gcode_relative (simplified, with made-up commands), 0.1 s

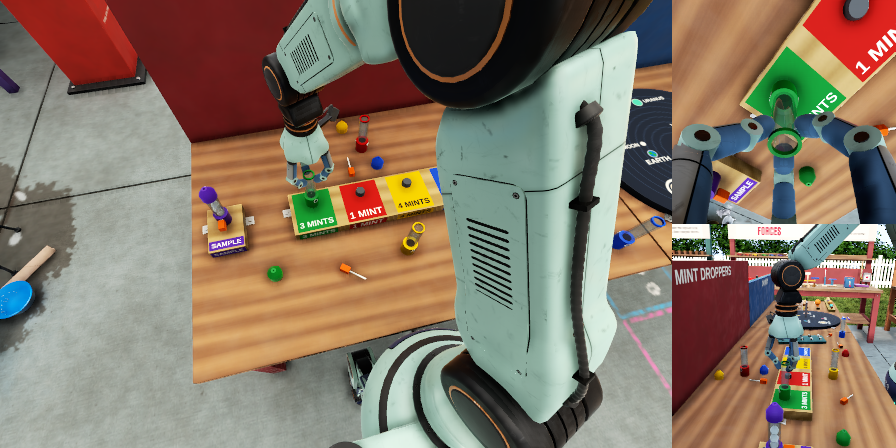R 447 155 142, 0 -1 -100, -99 -13 1, 19, tips 0 -17 145, 15 9 146, -16 9 146. Base. Head -14 62. Camera 34 195 685, 45 -11 -88, -24 -97 0

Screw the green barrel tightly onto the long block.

G91 G1 X0.0 Y0.0 Z0.0 A0.0 B0.0 C-9.8 S4.4
